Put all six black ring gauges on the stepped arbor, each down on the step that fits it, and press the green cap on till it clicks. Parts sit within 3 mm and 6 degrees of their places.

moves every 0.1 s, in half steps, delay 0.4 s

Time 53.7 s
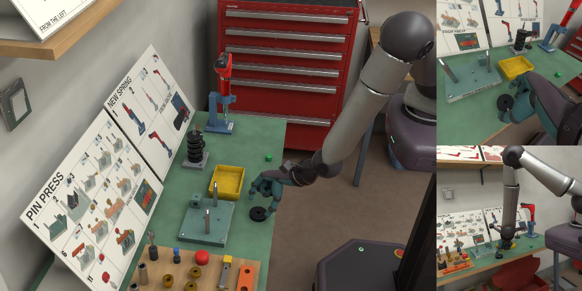C536 R529710471460588476448500586042t515508624i515585625m506544574r490540566l479539559e594582455

hold
R502510502500500502500t500502500i500498500
R502522500t500507500i500493500m500500499r500500499l500500499
R502528500t500502500i500498500m499500500r500500501l500501500
R502528502t500507500i500493500m500500499r500500499l500500499
R502522502t500499500i500502500m500500501r500500501l500500501
R502520502
R502512500
R502506502i500501500
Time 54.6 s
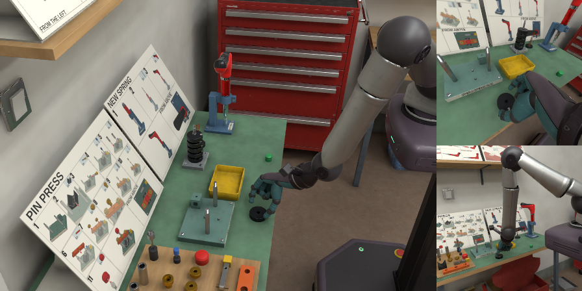C536 R529713471459588476448499586035t515512625i515581625m506544574r490540565l479539559e592585454

hold
Rt500506500i500494500
Rt500502500i500498500
Rt500507499i500493499m500500498r500500499l500500499
Rt500504500i500495500m500500499r500501500l501500500
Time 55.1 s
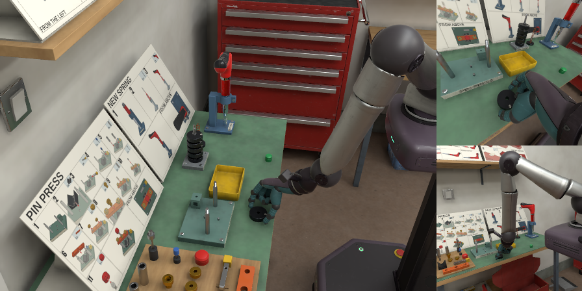C536 R529717471459588476448499586037t515511625i515582625m506544575r490540566l479539560e590589453

Rt500499500i500495500r500501500
Rt500503500i500497500
Rt501509499i501492499m500500498r500500498l500500498
Rt501516498i502487498m500500497r500500497
R500496502m500500497l500500497
R497480507t501516497i501485497m500500497r500500497l501500497
R491460516m500500497r500500497
R479434532m500500497r500500497l501501498
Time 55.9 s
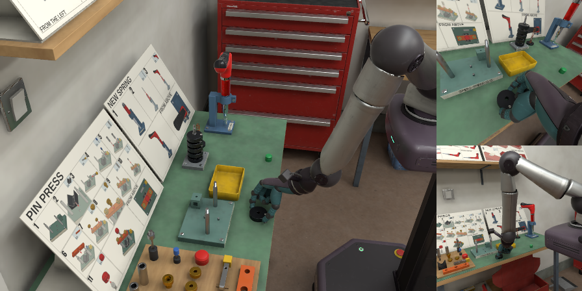C536 R529717471459588476448499586029t515516624i515576625m506544572r490541565l479539559e590589453

R468418546m500500497r500500497l500500498
R456410561e519436549
R449410568t501515498m500500497r500501497l500500498e517442550
R444414575e513450550
R441418580e507458550
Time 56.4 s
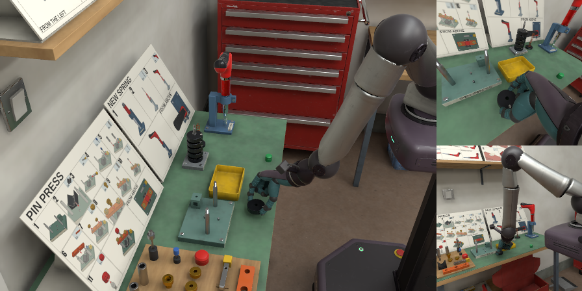C536 R526708476459588476448499586028t515517624i515576625m506544567r490541560l479540554e592581458

R440424584m500501498r499501498l500501499e502468546
R438428586e500476543
R437434589e493484538
R435438591r500501499l500501499e488492535
R434444593e480500534
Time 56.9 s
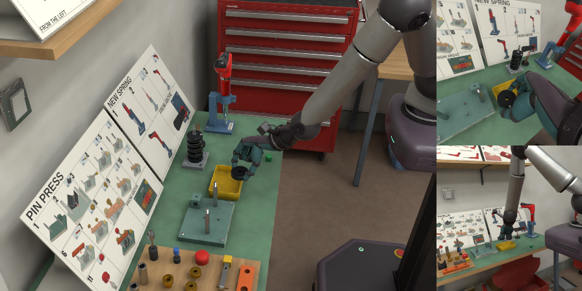C536 R515692490460588476448500585028t515517624i515576625m506544564r490541557l479540552e594572467

R434450595e472506536
R432458598e465514541
R430468598e458518546
R432484596e449526556
R439500588e448528560
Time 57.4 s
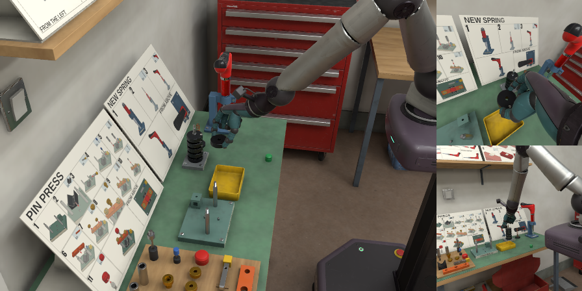C536 R500678509460588476448500585029t515517624i515576625m506545563r490543556l478541551e592568476

R455518567e455528557
R473526543e466522551
R489520520e479514532
R497508509e491506516
Re497504505
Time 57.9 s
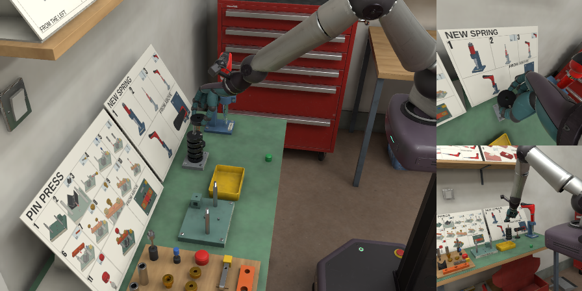C536 R484675530460588476448500585029t515517624i515576625m506545563r490543556l478541551e581573489

hold
hold
hold
R502510502
R502522502
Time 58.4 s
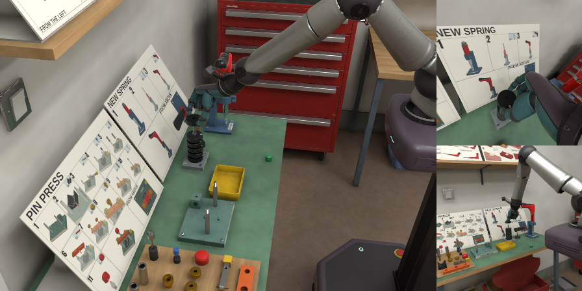C536 R483678533459588476448499585029t515517624i515576625m506545563r490543556l478541551e579575493

R502530502
R502528502
R504524499
R504524501
R502524502
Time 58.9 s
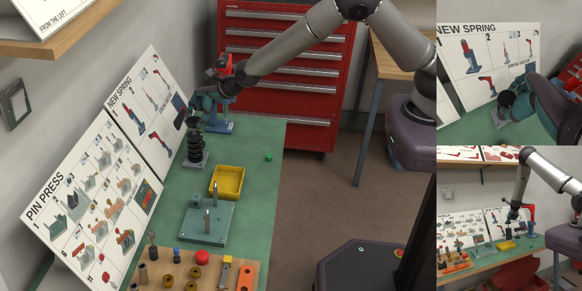C536 R483681533459588476448499586029t515517624i515576625m506545563r490543556l478541551e577576494

R502522502
R502514502
hold
hold
hold
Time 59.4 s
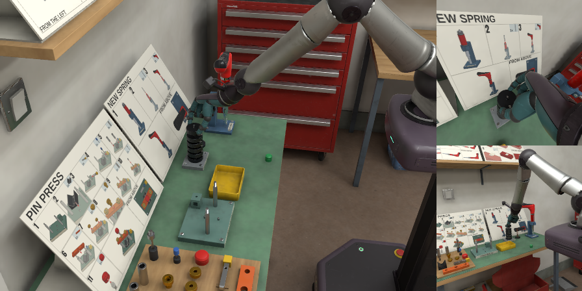C536 R483687533459588476448499586029t515517624i515576625m506545563r490543556l478541551e576578497

hold
hold
R504500499
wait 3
Rt500508499i501492499
Rt500499500i500499500
Rt500498500i500502500
Rt500496500i500504500
Rt500494500i500505500m500499503r500499502l500499501
Rt500496500i500505500m500499506r500497503l500498505
Ri500502500r500498506
Rm500500506r500499504
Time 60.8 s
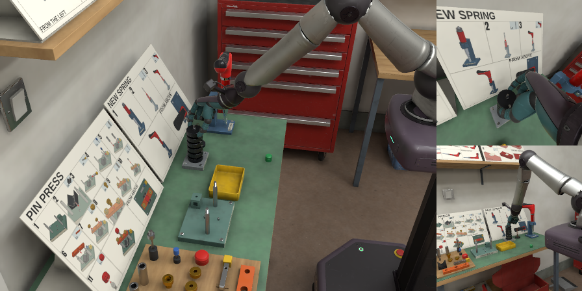C536 R483688533459588476448499586031t515515625i515578625m506545563r490543556l478541551e575579498

R513500504t500497500i500502500m500500506l501500502
R532504508r500500502l501500502
R561506511500500498500r500500502
R590508514501500496500m500500501r500500502l500500502
R612512510503500493500t500512500i500488500r500500503l500500502
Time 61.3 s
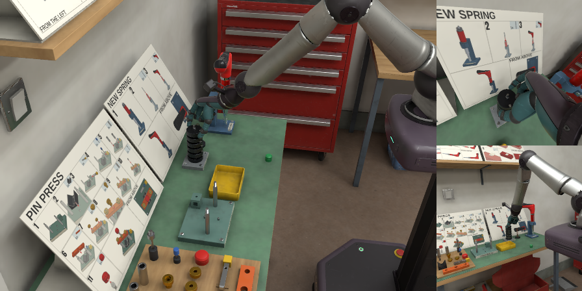C536 R483689532459588476448499585038t515510625i515583625m506543571r490540561l478539556e575579498

R623518508505500493500t500512500r500500503
R625522506504498491500t500511500
R627524504504498491500t500502500
R626528502504500491500t500502500
R626534500504500491500i501495499
